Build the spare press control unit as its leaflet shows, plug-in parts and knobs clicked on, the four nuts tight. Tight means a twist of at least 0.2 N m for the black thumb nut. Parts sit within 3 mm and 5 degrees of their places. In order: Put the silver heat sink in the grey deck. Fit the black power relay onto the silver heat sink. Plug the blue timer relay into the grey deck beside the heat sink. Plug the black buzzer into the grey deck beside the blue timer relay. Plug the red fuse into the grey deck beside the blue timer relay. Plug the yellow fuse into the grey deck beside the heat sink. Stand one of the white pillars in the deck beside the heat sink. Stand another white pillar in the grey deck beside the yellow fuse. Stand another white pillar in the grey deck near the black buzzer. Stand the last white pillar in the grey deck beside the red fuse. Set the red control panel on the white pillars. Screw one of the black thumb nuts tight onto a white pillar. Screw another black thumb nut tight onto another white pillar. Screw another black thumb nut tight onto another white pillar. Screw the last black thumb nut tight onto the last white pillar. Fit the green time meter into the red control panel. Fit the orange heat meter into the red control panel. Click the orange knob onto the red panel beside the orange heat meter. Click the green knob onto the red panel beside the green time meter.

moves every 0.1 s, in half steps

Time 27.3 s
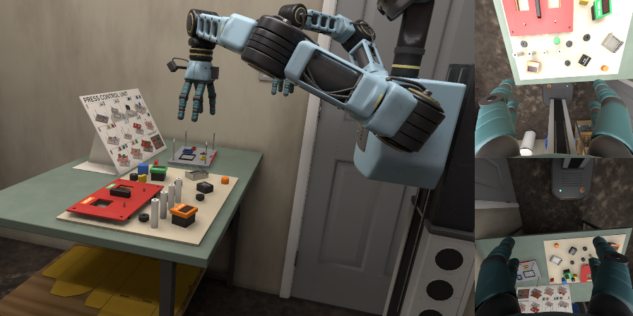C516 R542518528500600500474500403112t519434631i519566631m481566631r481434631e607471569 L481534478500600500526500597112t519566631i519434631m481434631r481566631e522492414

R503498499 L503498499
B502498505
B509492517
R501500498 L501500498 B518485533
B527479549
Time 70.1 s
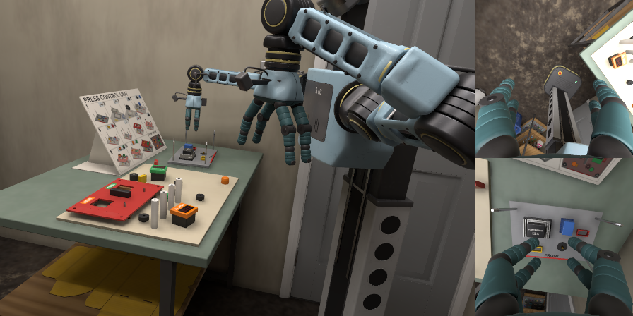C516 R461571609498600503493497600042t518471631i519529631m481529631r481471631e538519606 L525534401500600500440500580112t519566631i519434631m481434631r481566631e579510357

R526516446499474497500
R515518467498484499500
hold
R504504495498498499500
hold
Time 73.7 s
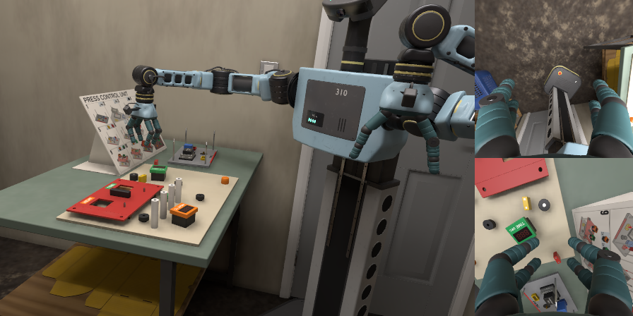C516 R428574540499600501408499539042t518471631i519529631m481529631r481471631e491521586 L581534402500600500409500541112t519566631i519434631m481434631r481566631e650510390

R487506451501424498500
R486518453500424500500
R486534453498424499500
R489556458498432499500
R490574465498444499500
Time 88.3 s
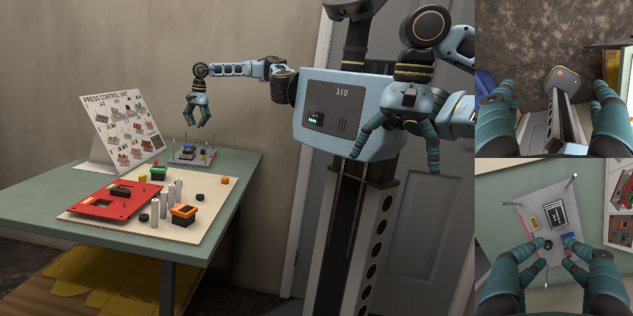C516 R464567605498600500406499533025t519480631i519521631m481520631r481480631e542505611 L581534402500600500409500541112t519566631i519434631m481434631r481566631e649510390

R417500388500464500500
R417498388500466500500e396524482
R419500389500466500500
R419498389500466500500
R420504391500466500500
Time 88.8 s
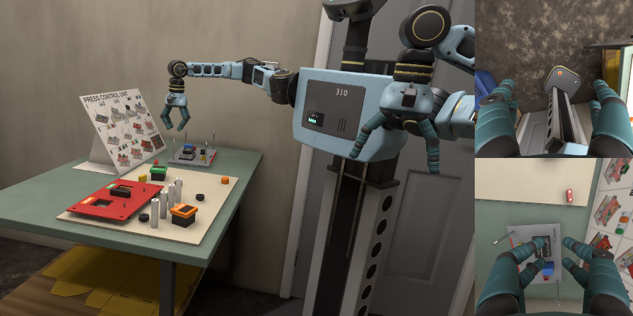C516 R446567581500600500400500508025t519479632i519521631m481521631r481479631e520510607 L581534402500600500409500541112t519566631i519434631m481434631r481566631e649510390

R426522400500468500500
R438546414500474500500
R457578439499482502500
R474600464499488502500
R490598486
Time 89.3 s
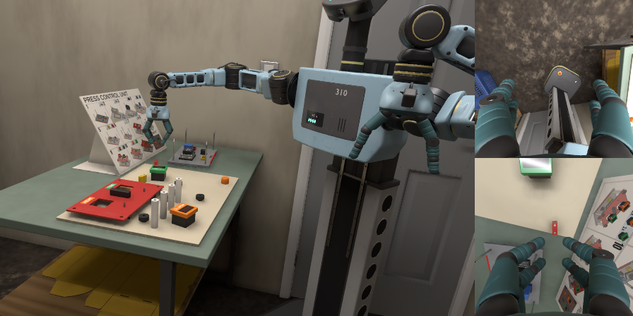C516 R434581566501600500400501493025t519479632i519521631m481521631r481479631e504515598 L581534402500600500409500541112t519566631i519434631m481434631r481566631e650510390

R499578497
R502544501
R503520503
hold
hold
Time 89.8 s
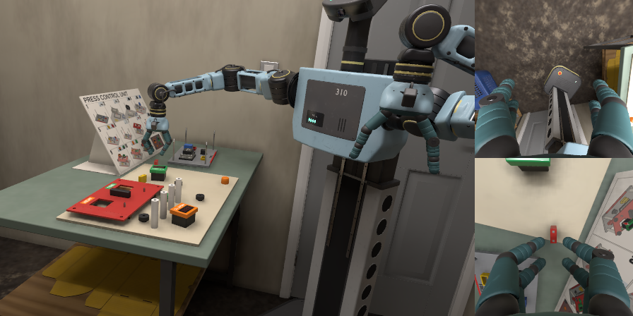C516 R434589566500600500400500492025t519479632i519521631m481521631r481479631e502517597 L581534402500600500409500541112t519566631i519434631m481434631r481566631e650510390

R502498501
hold
R503508499
R503526499
R503540499
R503546499499502502500
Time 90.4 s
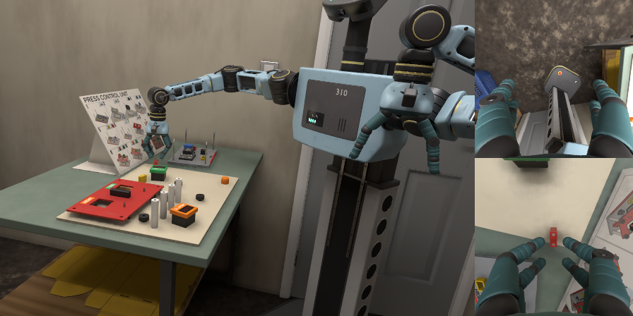C516 R434594566500600500400500492025t519479632i519521631m481521631r481479631e501517596 L581534402500600500409500541112t519566631i519434631m481434631r481566631e650510390

R503538499
hold
hold
hold
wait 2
Rt500506500i500495500m500495500r500505500
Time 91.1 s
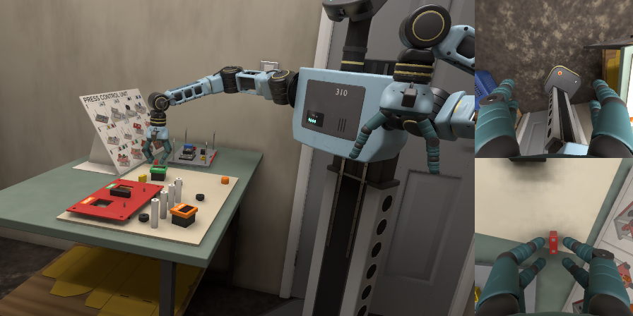C516 R434598566500600500400499493025t519479632i519521631m481521631r481479631e501518596 L581534402500600500409500541112t519566631i519434631m481434631r481566631e650510390

hold
Rt500506500i500495500m500495500r500505500
Rt500506500i500495500m500495500r500505500
Rt500506500i500495500m500495500r500505500
Rt500506499i500495500m500495500r500505500
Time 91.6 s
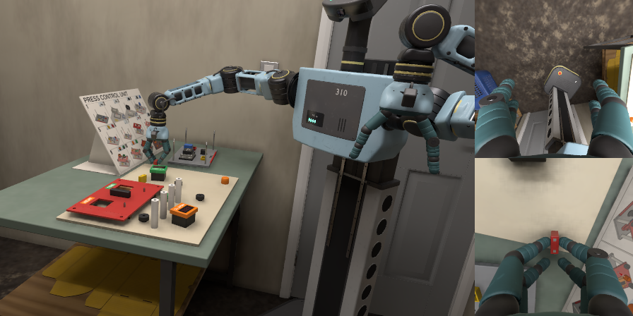C516 R434598566499600500400499493010t519488632i519514631m481514631r481486631e501518596 L581534402500600500409500541112t519566631i519434631m481434631r481566631e650510390

Rt500501499i500499500m500495500r500505500
Ri500500499m500495500r500505500
Rm500495500r500505500
Rm500495500r500505500
Rt500505498i500492497m500494497r500507497
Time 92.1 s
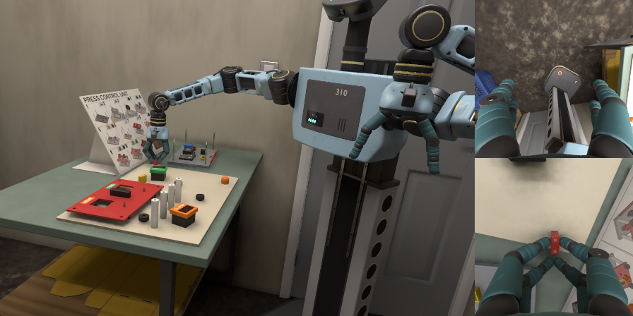C516 R434598566500600500400499493010t519489631i519515631m481507631r481493631e501518596 L581534402500600500409500541112t519566631i519434631m481434631r481566631e650510390

Rt500515493i500477489m500480488r500521488
Rt500523486i500465478m500468476r500532475
Rt500525484i500462474m500465472r500535471
Rm500466473r500534472
R503488499t500523486r500534473
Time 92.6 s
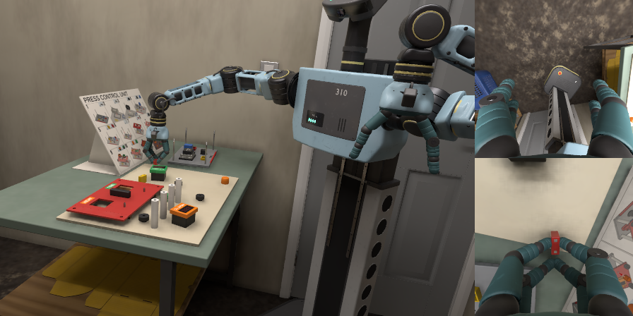C516 R434598566500600500400499493005t519492629i519513630m481505630r481496630e501518596 L581534402500600500409500541112t519566631i519434631m481434631r481566631e650510390

R503478499
R502468501
R502464501
R502464501
R502466501
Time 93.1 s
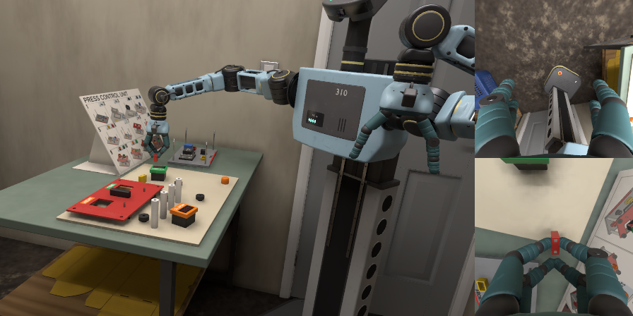C516 R434591566499600500400499493005t519492629i519513630m481505630r481496630e502517597 L581534402500600500409500541112t519566631i519434631m481434631r481566631e650510390

R502476501
hold
hold
hold
R503474503500504500500
R504448506500508500500
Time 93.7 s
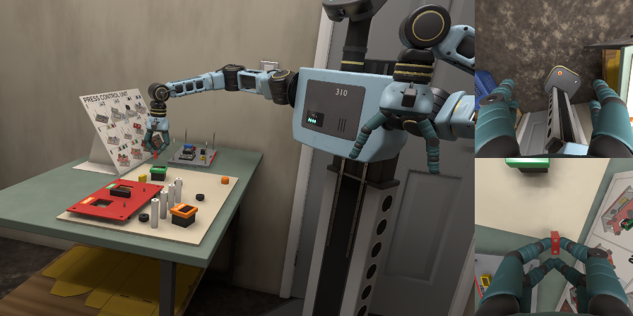C516 R434588566500600500400500493005t519492629i519513630m481505630r481496630e503516597 L581534402500600500409500541112t519566631i519434631m481434631r481566631e650510390

R507412511500516500500
R510392516500524500500
R513386525501538498500
R516400535501552498500e520494515
R519432544499568497500
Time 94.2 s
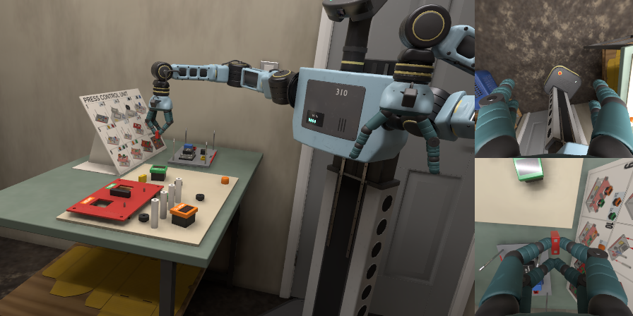C516 R436568570499600500401499514005t519492629i519513630m481505630r481496630e507513600 L581534402500600500409500541112t519566631i519434631m481434631r481566631e650510390

R523466552499578497500
R525490557499584496500
R525498557499584496500
R525498557501584496500
R524498556501584498500
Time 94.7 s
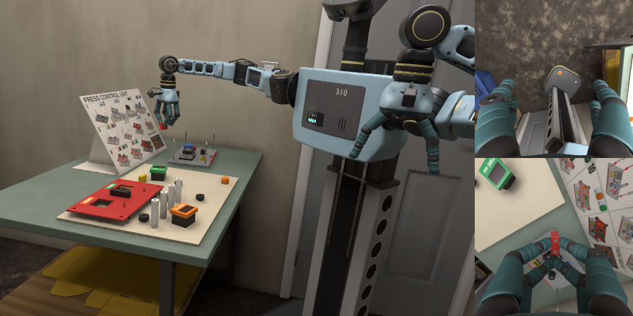C516 R441564581501600499426502567005t519492629i519513630m481505630r481496630e513511604 L581534402500600500409500541112t519566631i519434631m481434631r481566631e650510390

R525498557501584496500
R525498557501584496500e527498513
R525498557501584496500e530496512
R524498556501584498500e528496511
R525500557501584496500
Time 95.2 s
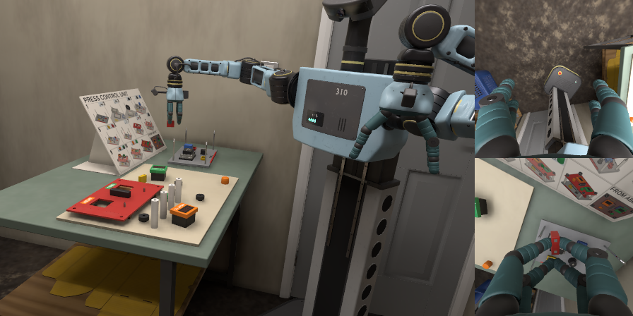C516 R445564593503600498479503598005t519492629i519513630m481505630r481496630e520510607 L581534402500600500409500541112t519566631i519434631m481434631r481566631e649510390

R526498555501582496500
R525498557501582496500
R524498556503584497500
R524498556503584497500t500523487i500462473
R525498557504584495500e522496505
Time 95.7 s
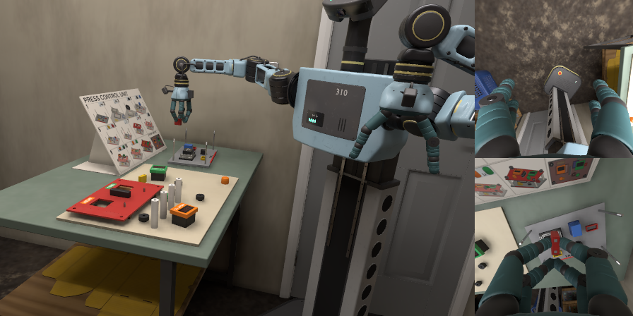C516 R450564604504600497534502594005t519492629i519513630m481505630r481496630e525507608 L581534402500600500409500541112t519566631i519434631m481434631r481566631e649510390

R526498555502582494500
R525498557502584494500
R524498556502584494500
R524498556504584495500
R524498554504582495500
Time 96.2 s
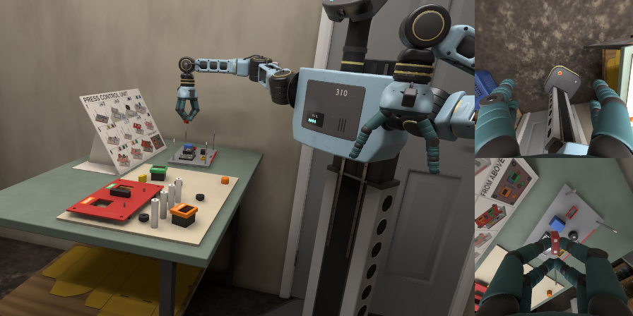C516 R455564616505600495583498556005t519492629i519513630m481505630r481496630e528506609 L581534402500600500409500541112t519566631i519434631m481434631r481566631e649510390

R526502555504582495500e511502504
R525520552504580495500e508504503
R522542549504574495500e503512503
R514568534503550497500e497512501
R507584517503526499500
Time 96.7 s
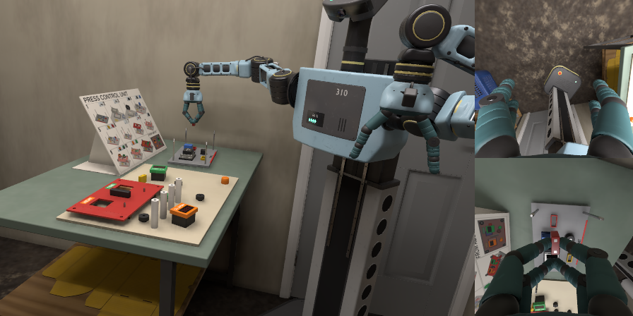C516 R459570628506600494600494498005t519492629i519513630m481505630r481496630e529507610 L581534402500600500409500541112t519566631i519434631m481434631r481566631e649510390

R504594506
R503594499
R503582499
R503564499
R502538501
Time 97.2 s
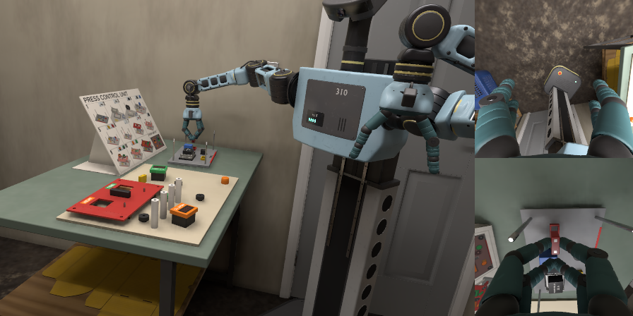C516 R460589629506600494600493494005t519492629i519513630m481505630r481496630e525511609 L581534402500600500409500541112t519566631i519434631m481434631r481566631e650510390

hold
hold
hold
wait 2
R505506497500502500500
R508512496501502498500
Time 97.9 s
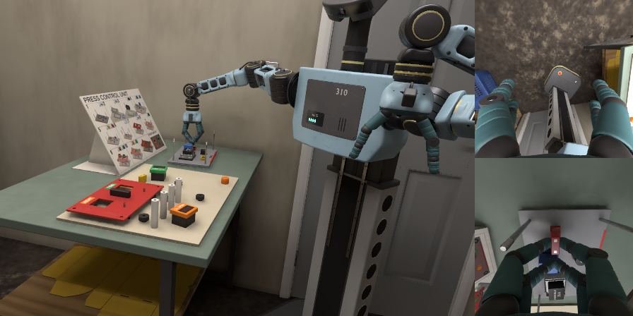C516 R460591629506600494600493494005t519492629i519513630m481505630r481496630e525511609 L581534402500600500409500541112t519566631i519434631m481434631r481566631e650510390

R508516496
R505514497
R503512499
R503512499
hold
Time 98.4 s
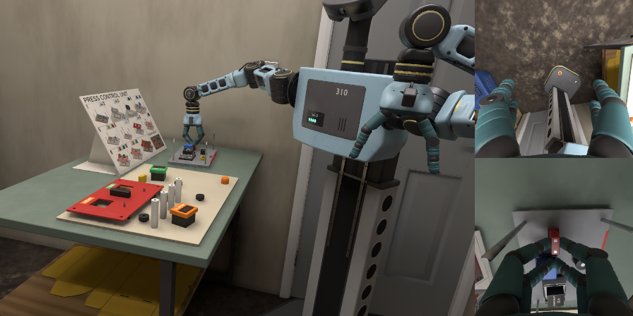C516 R461594628507600495600493493005t519492629i519513630m481505630r481496630e524512609 L581534402500600500409500541112t519566631i519434631m481434631r481566631e650510390

hold
hold
hold
R500508500
R500512500
R500516500
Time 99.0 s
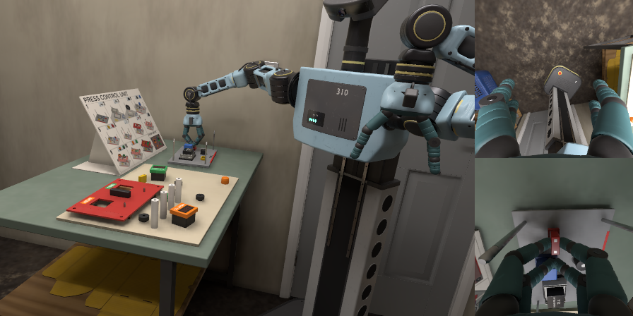C516 R461595628507600495600493493005t519492629i519513630m481505630r481496630e524512609 L581534402500600500409500541112t519566631i519434631m481434631r481566631e650510390

R500520500
R501520498
R501520498
R501520496
Rt500524486i500463474
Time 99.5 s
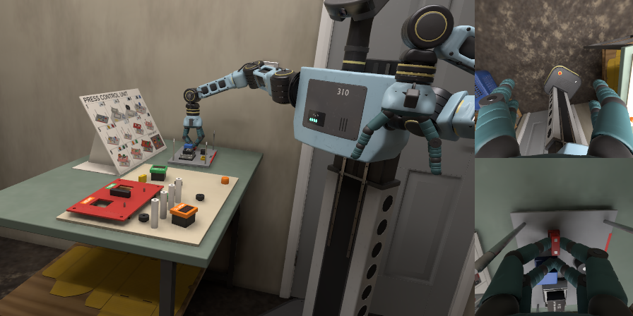C516 R461596629506600496600493493005t519492629i519513630m481505630r481495630e523512608 L581534402500600500409500541112t519566631i519434631m481434631r481566631e650510390

hold
hold
hold
R501510498
R501504498e506508502
R501498498
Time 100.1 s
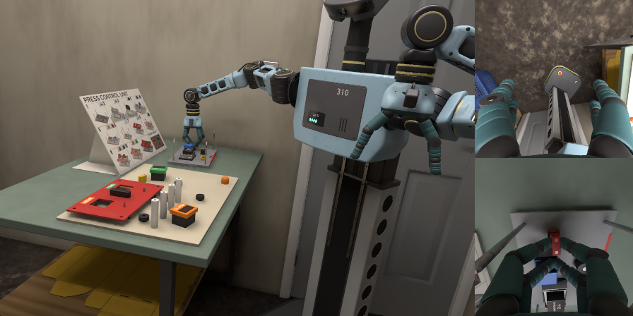C516 R461596629507600496600493493005t519492629i519513630m481505630r481495630e523512609 L581534402500600500409500541112t519566631i519434631m481434631r481566631e650510390

R501494498
R501494496
R501494496
hold
hold
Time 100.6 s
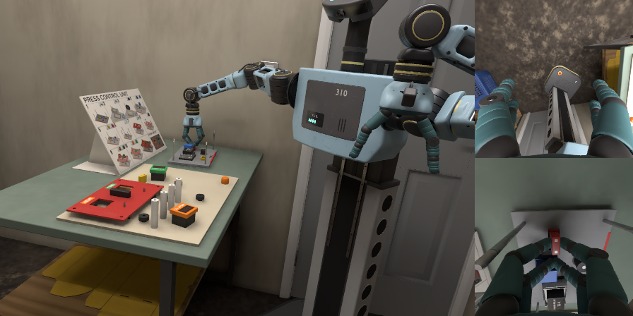C516 R461596628507600495600493494005t519492629i519513630m481505630r481495630e524513609 L581534402500600500409500541112t519566631i519434631m481434631r481566631e649510390

R501490498
R501484498
R503478499
R503478499
hold
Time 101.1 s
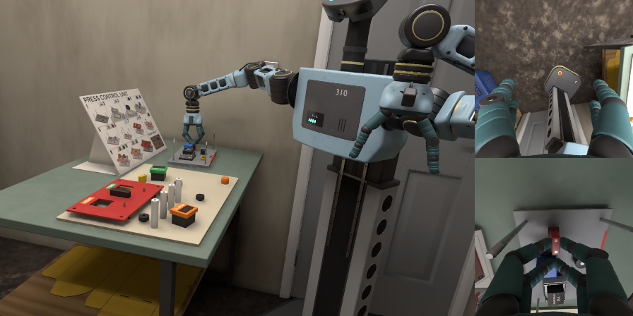C516 R460593628507600495600493493005t519492629i519513630m481505630r481495630e525512609 L581534402500600500409500541112t519566631i519434631m481434631r481566631e649510390

hold
hold
hold
R500502500503502497500
R498506499504504493500
R498508499
